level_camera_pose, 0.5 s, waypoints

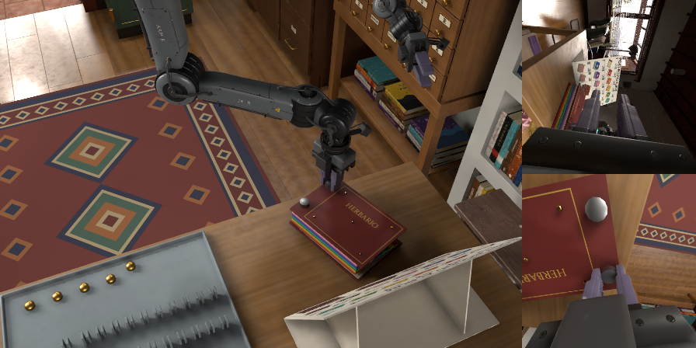R 156 1004 902, 0 100 0, -68 0 74, 24. L 407 855 1124, 9 8 -99, -9 -99 -9, 29. Base. Camera 1081, -1 73 68, 100 2 0
R539751475500600500432500574024 L602714531509508401491401491029 B500500500

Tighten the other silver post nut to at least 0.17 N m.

R539751476500600500432500574039
